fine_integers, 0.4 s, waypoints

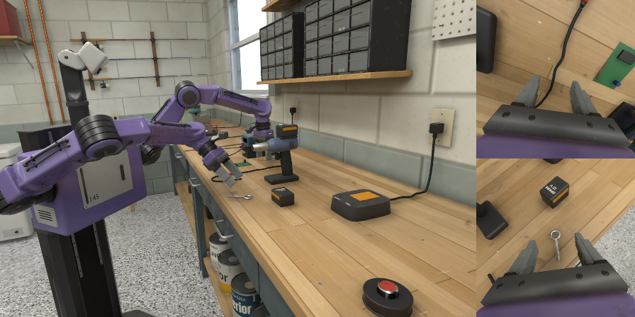R 492 220 72, 66 11 -74, 17 -99 0, 73. L 460 572 65, 0 -1 -100, -85 53 -1, 59. Camera 937 -610 383, -44 86 -25, 89 44 -6
49211,21972,7220,-28704,-2450,-11010,7301,46030,57249,6468,15155,-27468,135,5948

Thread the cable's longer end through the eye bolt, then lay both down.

49272,22280,7145,-28643,-2445,-11042,7301,46562,57638,6205,15151,-27523,111,5948
